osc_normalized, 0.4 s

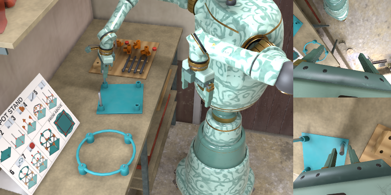R 492 -358 98, 18 0 -98, -3 -100 0, 35. L 312 253 379, 0 0 -100, -23 97 0, 110. Base. Camera 807 1109 1228, -26 -71 -66, -93 37 -4

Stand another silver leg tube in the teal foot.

[-0.002, -0.004, 0.102, 0.000, 0.000, 0.000, 0.37, 0.000, 0.000, 0.000, 0.000, 0.000, 0.000, -1.00, 0.000, 0.000, 0.000]
